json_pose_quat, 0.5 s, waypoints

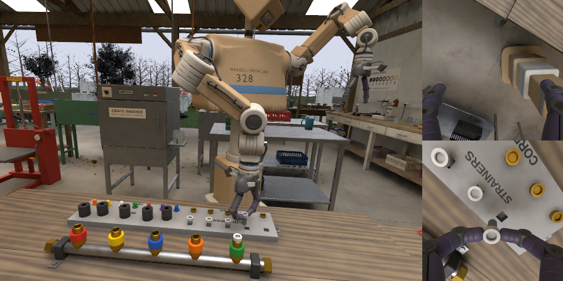R 383 -222 904, 1 0 -100, -25 97 0, 16, tips 0 -18 129, 0 15 130. L 303 361 1260, 0 0 -100, 0 -100 0, 126, tips 0 75 146, 0 -74 147. Base. Camera 848 -580 1275, -87 44 -23, 44 90 4
{"right": {"position": [0.383, -0.222, 0.904], "rotation": [0.003, -0.126, 0.992, -0.001], "gripper": 0.016, "thumb": [0.000, -0.018, 0.129], "index": [0.000, 0.015, 0.130]}, "left": {"position": [0.303, 0.361, 1.260], "rotation": [0.001, 1.000, 0.000, -0.001], "gripper": 0.126, "thumb": [0.000, 0.075, 0.146], "index": [0.000, -0.074, 0.147]}, "base": [0.000, 0.000, 0.000]}

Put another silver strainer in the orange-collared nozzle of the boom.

{"right": {"position": [0.425, -0.366, 0.963], "rotation": [0.001, -0.126, 0.992, -0.001], "gripper": 0.001, "thumb": [0.000, -0.014, 0.128], "index": [0.000, 0.009, 0.127]}, "left": {"position": [0.303, 0.360, 1.261]}}
